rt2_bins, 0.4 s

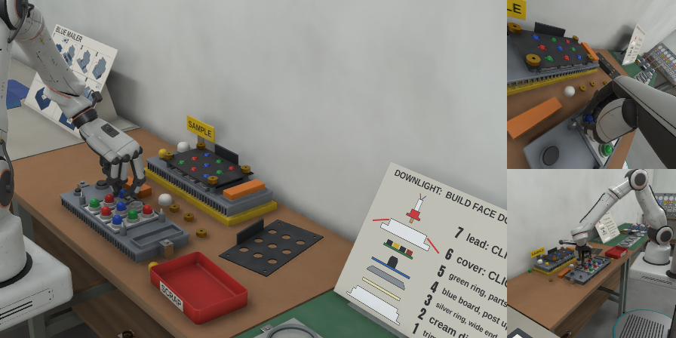R 518 200 60, 0 0 -100, 40 -92 0, 15, tips 22 48 176, 34 83 178, 9 84 177, -15 61 80, -31 59 72. Base. Camera -459 -1275 909, 64 65 -41, 72 -69 1

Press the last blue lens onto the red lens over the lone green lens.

0 128 128 131 128 128 128 220 128 119 130 129 133 129 128 132 128 128 128 128 128 128 128 128 128 128
